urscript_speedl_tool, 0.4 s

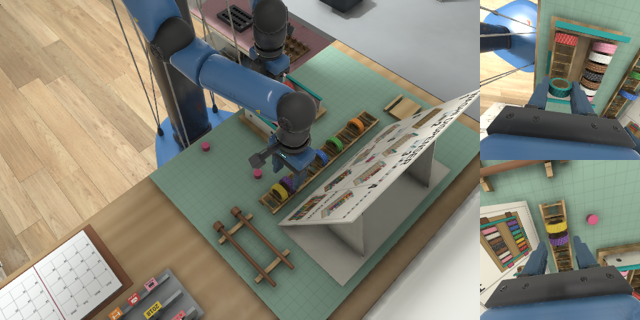R 77 753 457, -1 100 0, -67 -1 74, 52. L 41 724 707, 0 100 0, 67 0 -74, 42. Base. Camera 832, -4 83 55, 100 5 0

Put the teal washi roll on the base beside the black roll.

speedl(in_tool([0.004, -0.004, 0.017, 0.00, 0.00, 0.00]), a=5) # right
rq_move(114) # right
speedl(in_tool([-0.002, -0.002, 0.014, 0.00, 0.00, 0.00]), a=5) # left
rq_move(152) # left
set_base([0.000, 0.000, 0.000])
